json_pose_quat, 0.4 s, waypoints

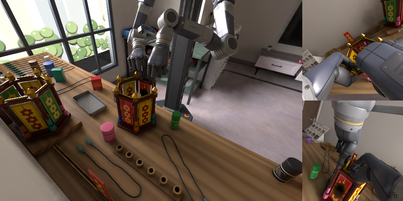R 560 22 985, 39 39 -83, 82 27 51, 0, tips 16 50 120, 26 50 125, 6 49 125, -10 41 61, -21 40 56. L 560 71 989, 0 0 -100, -98 -18 0, 10, tips 15 -31 124, 24 -55 125, 5 -57 123, -10 -40 62, -21 -40 56. Base. Camera 1040 301 1307, -69 -34 -64, -47 88 4
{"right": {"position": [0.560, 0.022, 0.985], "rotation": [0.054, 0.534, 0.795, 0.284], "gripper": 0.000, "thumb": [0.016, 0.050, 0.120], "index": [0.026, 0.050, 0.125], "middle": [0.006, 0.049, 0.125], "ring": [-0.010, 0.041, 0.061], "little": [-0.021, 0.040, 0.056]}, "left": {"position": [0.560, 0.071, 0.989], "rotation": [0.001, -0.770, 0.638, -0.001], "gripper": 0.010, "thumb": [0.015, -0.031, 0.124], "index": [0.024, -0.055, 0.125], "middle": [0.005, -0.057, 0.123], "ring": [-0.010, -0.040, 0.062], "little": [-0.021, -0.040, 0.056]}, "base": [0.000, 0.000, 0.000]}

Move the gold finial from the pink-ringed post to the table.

{"right": {"position": [0.560, 0.023, 0.974], "rotation": [0.054, 0.535, 0.798, 0.272], "thumb": [0.016, 0.047, 0.122], "index": [0.023, 0.044, 0.123], "middle": [0.005, 0.045, 0.123], "little": [-0.021, 0.040, 0.055]}, "left": {"position": [0.560, 0.071, 1.000], "rotation": [0.000, -0.766, 0.642, -0.002], "gripper": 0.000, "thumb": [0.017, -0.055, 0.115], "index": [0.021, -0.043, 0.120], "middle": [0.005, -0.048, 0.119], "ring": [-0.010, -0.040, 0.059], "little": [-0.021, -0.040, 0.053]}}
